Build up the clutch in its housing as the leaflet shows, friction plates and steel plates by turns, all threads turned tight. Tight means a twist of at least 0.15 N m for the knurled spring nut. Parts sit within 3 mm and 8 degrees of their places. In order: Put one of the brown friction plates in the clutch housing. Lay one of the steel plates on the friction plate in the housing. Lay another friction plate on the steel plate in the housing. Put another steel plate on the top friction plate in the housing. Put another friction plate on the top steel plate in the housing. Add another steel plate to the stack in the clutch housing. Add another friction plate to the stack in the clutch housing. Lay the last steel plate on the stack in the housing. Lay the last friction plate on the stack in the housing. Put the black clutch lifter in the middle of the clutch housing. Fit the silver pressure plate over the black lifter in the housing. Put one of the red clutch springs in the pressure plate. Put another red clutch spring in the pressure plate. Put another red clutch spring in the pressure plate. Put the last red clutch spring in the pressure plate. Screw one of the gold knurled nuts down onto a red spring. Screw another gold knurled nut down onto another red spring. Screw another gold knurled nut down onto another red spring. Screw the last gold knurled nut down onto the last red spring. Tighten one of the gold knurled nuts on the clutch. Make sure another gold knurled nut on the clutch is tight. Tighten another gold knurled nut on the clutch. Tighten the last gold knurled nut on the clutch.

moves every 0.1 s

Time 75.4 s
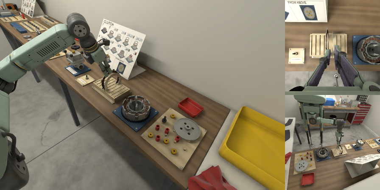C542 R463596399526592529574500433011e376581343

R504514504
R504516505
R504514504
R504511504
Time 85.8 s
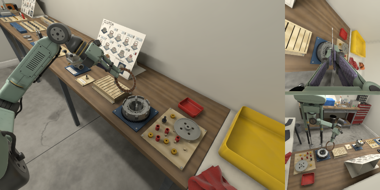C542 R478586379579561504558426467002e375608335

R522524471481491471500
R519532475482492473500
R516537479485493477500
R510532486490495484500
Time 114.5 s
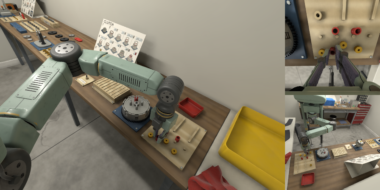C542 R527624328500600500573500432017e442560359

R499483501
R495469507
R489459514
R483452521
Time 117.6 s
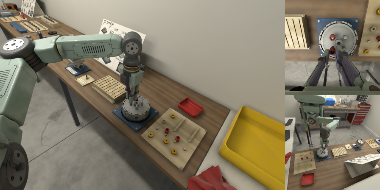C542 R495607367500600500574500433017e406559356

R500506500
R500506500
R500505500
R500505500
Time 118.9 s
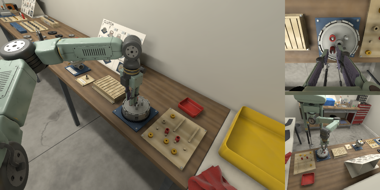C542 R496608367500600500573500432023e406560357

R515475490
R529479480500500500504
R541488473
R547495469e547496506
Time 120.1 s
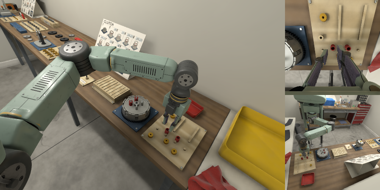C542 R538617338500600500574500432027e450558358

R501513499
hold
hold
hold
R500504500500501500500
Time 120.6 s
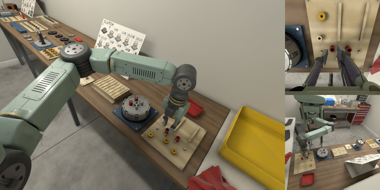C542 R538619338500600500573500432027e450560358

R499509500
R499512500
R500511501
R500508501
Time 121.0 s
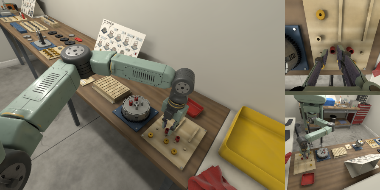C542 R538623338500600500573500432027e450562358

R500504500500500500485
hold
hold
R500500500499499500500
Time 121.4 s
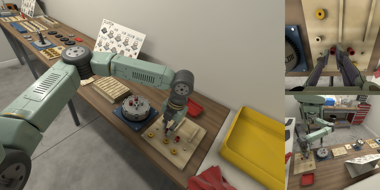C542 R538624338500600500573500432017e450562358

hold
hold
hold
hold
R500492500
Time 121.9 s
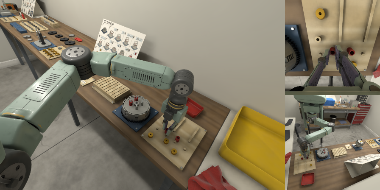C542 R538624338500600499573500432016e450562358

R499482501
R494467507
R487456513e486482499
R480450521e479481499
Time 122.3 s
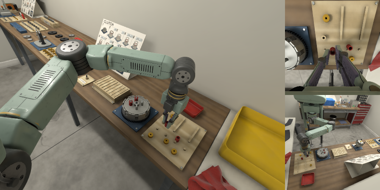C542 R536612341500600499573499432016e447557358

R474453527
R466468535
R460483541
R458496543
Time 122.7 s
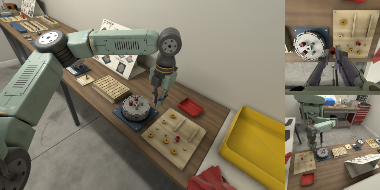C542 R522597355500600499573499432016e433551358

R460502541501499500500
R473510527
R485514515
R495512506500500501500
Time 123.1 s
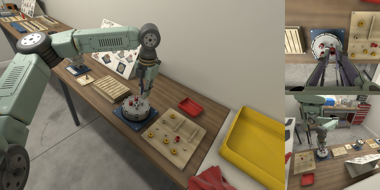C542 R510600367501600500574499433016e421554358

R499506502
hold
hold
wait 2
R500501500
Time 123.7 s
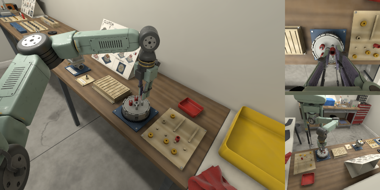C542 R510602368500600500574500433016e421555358

R500502500
R500504500
R500506500
R500506500
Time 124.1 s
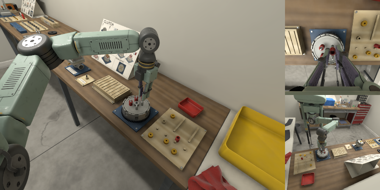C542 R510603368500600500574500433016e420555358

R500506500
R500505500
R499505500
R500505500
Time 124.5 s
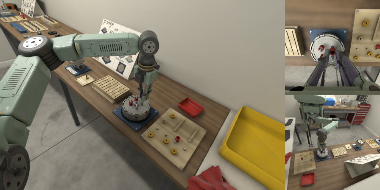C542 R509606368500600500574500433016e420557359

R500506500
R500506500
R500505500
R500505500
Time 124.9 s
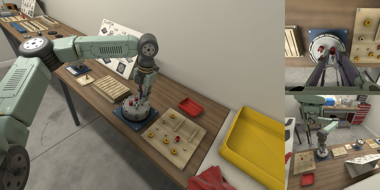C542 R509608368500600500574500433016e420558359

R500506500
R500506500
R500505500
R500505500
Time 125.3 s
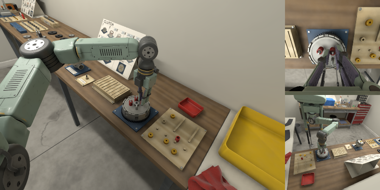C542 R509610368500600500574500433016e420559359

R500504500500501500510
R500502500500501500507
hold
hold
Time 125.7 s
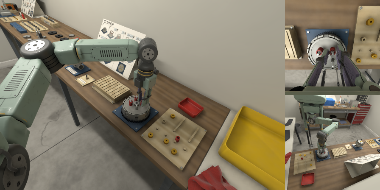C542 R509611368500600500573500432023e420559359

hold
hold
R500500500
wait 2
R500489500
R502477498
R513474486
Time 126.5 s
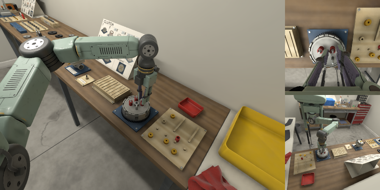C542 R510607367500600500573500432023e420557359

R527480473500500500503e527490500
R537489463e537492500
R541496459e542495499
R542500457
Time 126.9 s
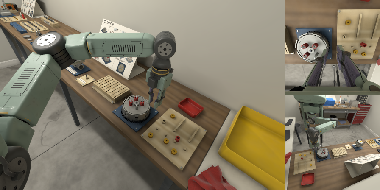C542 R524601353500600500573500432026e434553359

R543502457
R541508459
R539516461
R532528468
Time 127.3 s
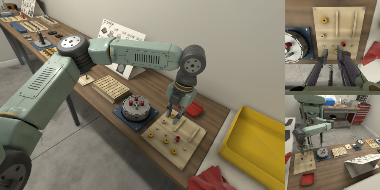C542 R541605336500600500574500432026e454553355

R524536475
R514534486
R506525494
R501514498
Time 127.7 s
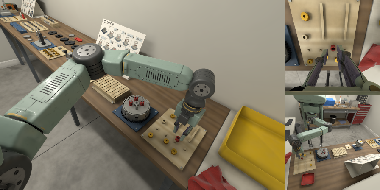C542 R548618328500600500574500432026e462559354

hold
hold
hold
R500504501500501500500
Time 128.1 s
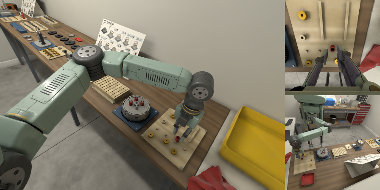C542 R548619328500600500573500432026e461559354

R501509501
R501512500500501500500
R500511500
R500507500
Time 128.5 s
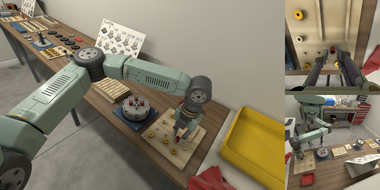C542 R548623328500600500573500431026e462561355

R500504500500500500486
hold
R500500500500499500500
hold
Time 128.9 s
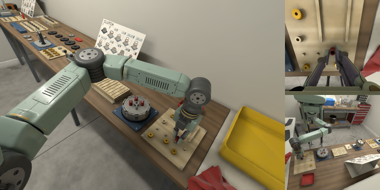C542 R548624328500600500573500431017e462562355

hold
hold
R500493500
R498483501
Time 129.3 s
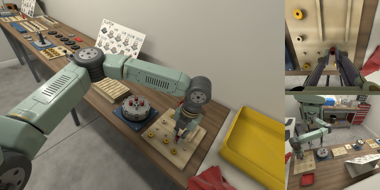C542 R548622328500600500573500432016e462561355

R492467506
R484455511e482481502
R475451517e475480503
R468454522e469480503
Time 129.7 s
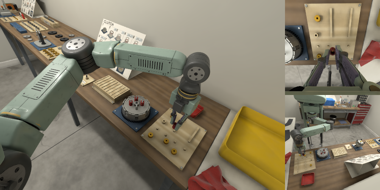C542 R540604334501600500573500432016e455554355

R459466529e458486505
R452482533500499501500e451497507
R449494536e447503506
R448499536
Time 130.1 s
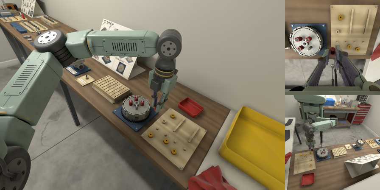C542 R518597350501600500574500432016e429552358

R449501536
R454503533
R467509524
R483514512
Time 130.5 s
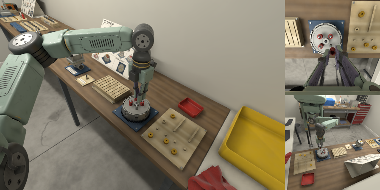C542 R504599360500600500574499432016e415554357

R493512504
R498506501
hold
hold
hold
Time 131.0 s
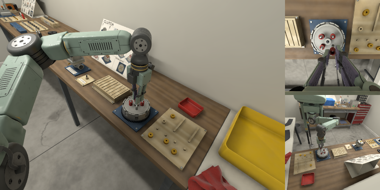C542 R503601360500600500574500432016e414556357

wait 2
R501500500
R501502500
R501504500
R500505500
R500505500
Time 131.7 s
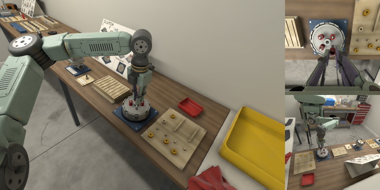C542 R503603360500600500574500432016e414556358

R500505500
R500506500
R500506500
R500506500
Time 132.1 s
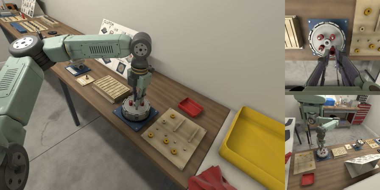C542 R503605360500600500574500432016e414557358

R500506500
R500505500
R500505500
R500505500
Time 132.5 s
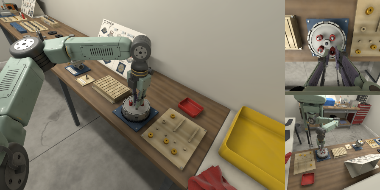C542 R503607360500600500574500432016e414558358

R500506500
R500506500
R500506501
R500505501
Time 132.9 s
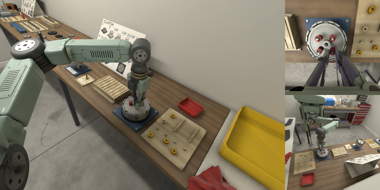C542 R503610360500600500574500432016e413560358

R500505500500500500510
R500503500500500500507
hold
R500500500500501500500
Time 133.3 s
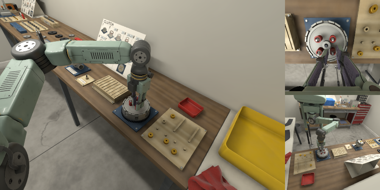C542 R503611360500600500574500432023e413560358

hold
hold
hold
hold
R500488499
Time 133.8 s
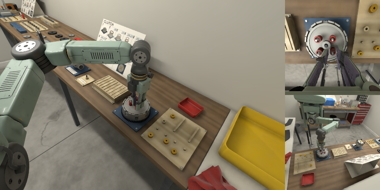C542 R503611360500600500573500432023e413560358

R501477497
R511474482
R521481465500500500504
R528495454
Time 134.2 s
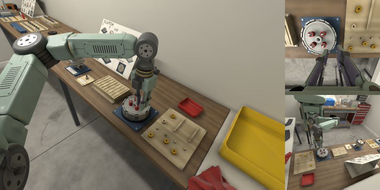C542 R509602351500600500573500432026e418554358

R530510450e536499503
R526529458e532512505
R520542467
R511539481
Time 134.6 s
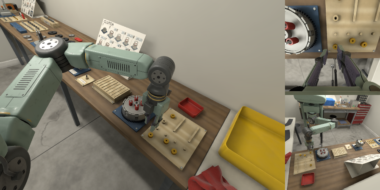C542 R519615334499600500573501432027e432557360

R505528491
R501514497
R500505500
hold
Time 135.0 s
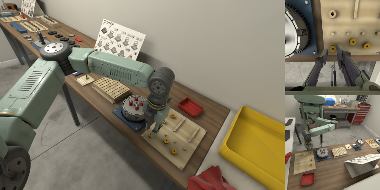C542 R519620333500600500573500432027e433561360

R500500500
R500501500
R501504500
R501509500
R500512500500501500500
